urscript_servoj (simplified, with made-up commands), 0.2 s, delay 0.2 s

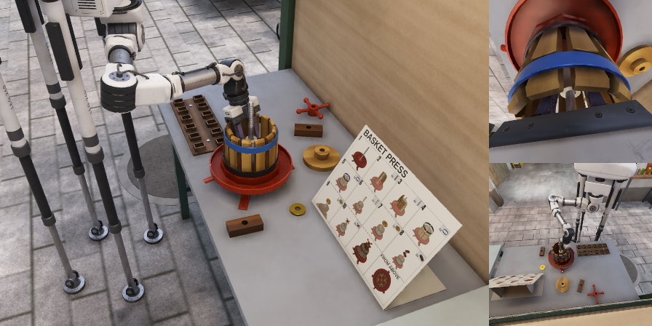R joints 80 92 -101 131 65 -81 -86, 646 -143 899, 26 -21 -94, 64 77 1, 47. Torso joints 683. Base. Camera 781 -1337 1798, -10 76 -64, 99 12 -1
servoj([1.3972, 1.6129, -1.7559, 2.2826, 1.1293, -1.4130, -1.4970])
rq_move(145)
set_torso([0.683])
set_base([0.000, 0.000, 0.0000])

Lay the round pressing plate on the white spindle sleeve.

servoj([1.4093, 1.6415, -1.6956, 2.2907, 1.1918, -1.4335, -1.5144])
set_base([0.000, 0.000, -0.0007])
